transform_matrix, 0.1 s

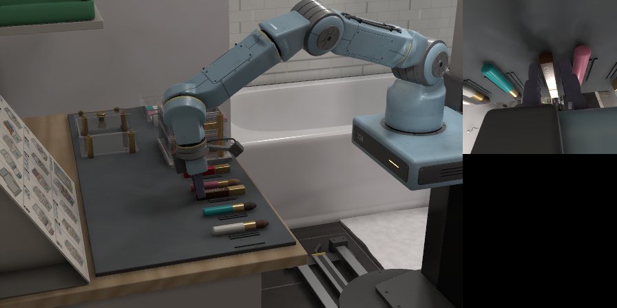R 681 194 33, -14 1 -99, -1 -100 0, 23. Base. Camera 967 1447 665, -25 -89 -39, -96 28 -1
matrix: 0.990 -0.011 -0.139 0.681 -0.010 -1.000 0.005 0.194 -0.139 -0.004 -0.990 0.033; gripper: 0.023
base: 0.000 0.000 0.000

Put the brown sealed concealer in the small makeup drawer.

matrix: 0.990 -0.011 -0.137 0.681 -0.010 -1.000 0.006 0.194 -0.137 -0.004 -0.991 0.033
